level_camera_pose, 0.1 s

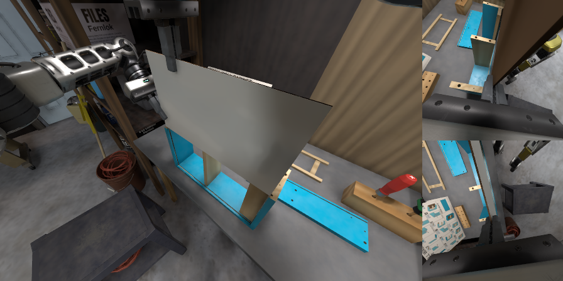R -76 89 319, -1 100 1, -65 0 -76, 2. L -145 253 378, 53 72 -44, -65 0 -76, 3. Base. Head 0 44. Camera 543, 0 70 72, 100 0 0
R481522330499600501435500424002 L464563344553572456435500424003 B500500500 E500500

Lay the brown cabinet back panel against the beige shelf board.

R482522330499600501435500424000 L464564345553573456436500423000
